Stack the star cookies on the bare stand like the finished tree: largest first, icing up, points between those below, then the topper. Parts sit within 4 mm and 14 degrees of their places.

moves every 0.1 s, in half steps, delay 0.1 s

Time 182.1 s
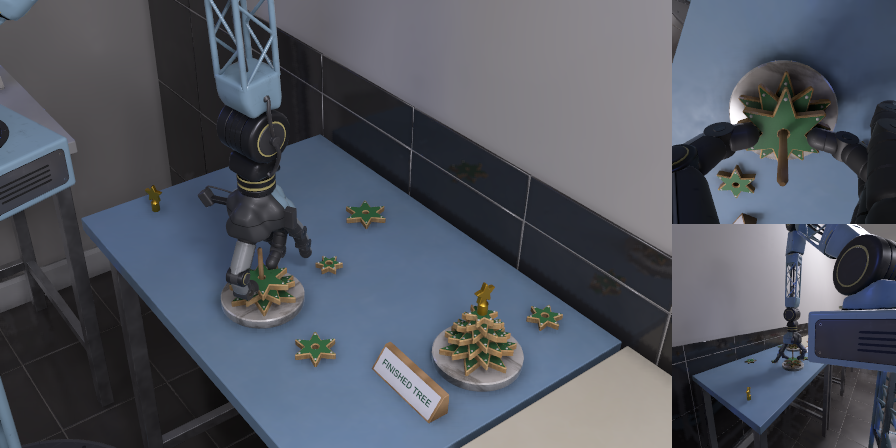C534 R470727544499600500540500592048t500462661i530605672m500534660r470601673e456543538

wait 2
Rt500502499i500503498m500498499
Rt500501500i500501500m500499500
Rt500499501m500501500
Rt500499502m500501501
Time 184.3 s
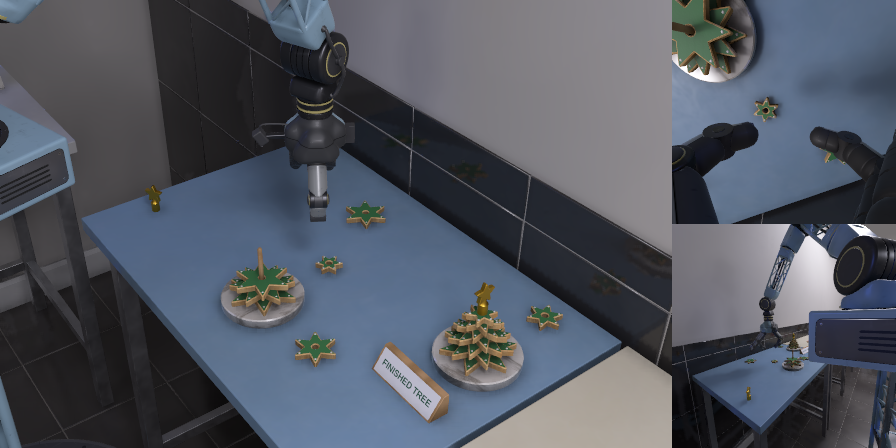C534 R495713580499600500485500599053t500461661i530623659m500537663r470621660e458545533

R559546586501466498500r500504496
R558550584501466498500r500502498
R552550578501468498500
R548548569501472498500
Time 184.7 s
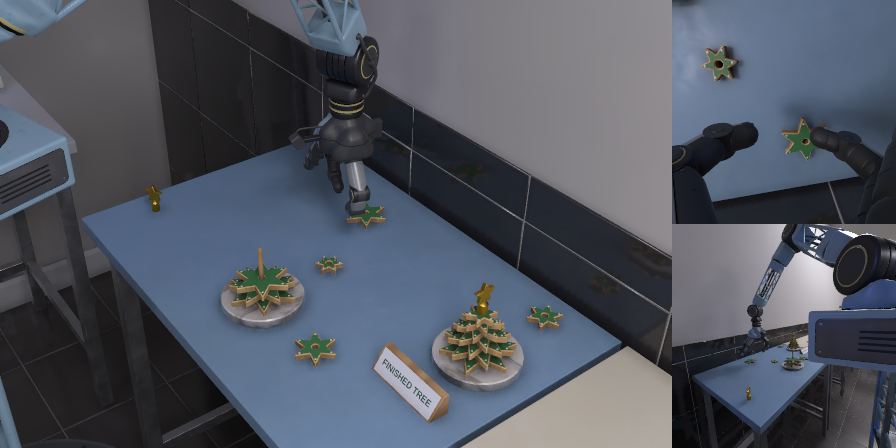C534 R506722596498600500464500593053t500461661i530623659m500537663r470624657e467556539

R539544557502476497500
R530544545501480498500
R520542530501486498500e523548513
R509540512
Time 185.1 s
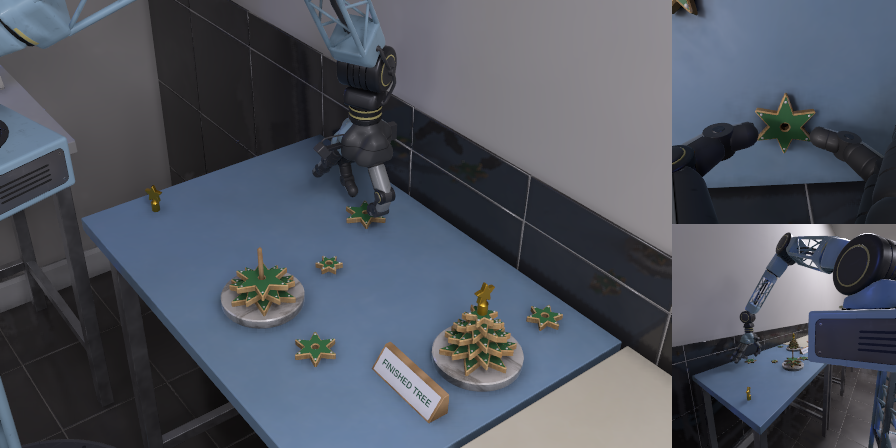C534 R513731607499600500449500586053t500461661i530623659m500537663r470625657e475570545

R502532501
R498522499
R500512500
hold
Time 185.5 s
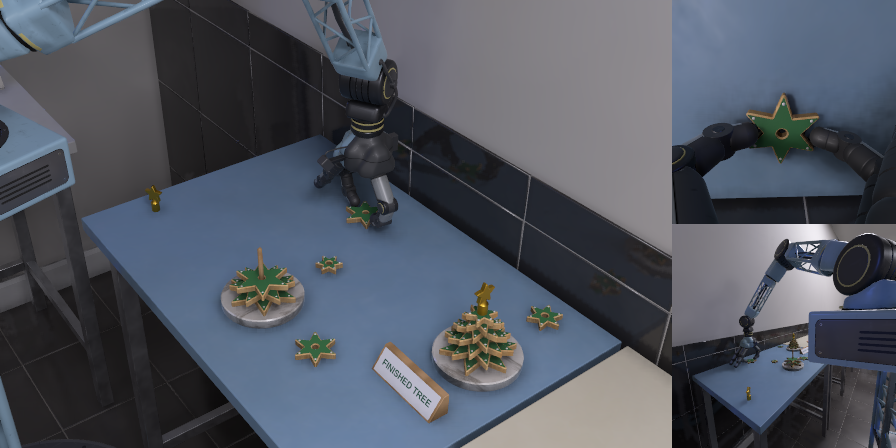C534 R514737608499600500448500585053t500461661i530623659m500537663r470625657e477577547

hold
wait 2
R500500500t500503497i500502498m500496497
Rt500505497m500494497
hold
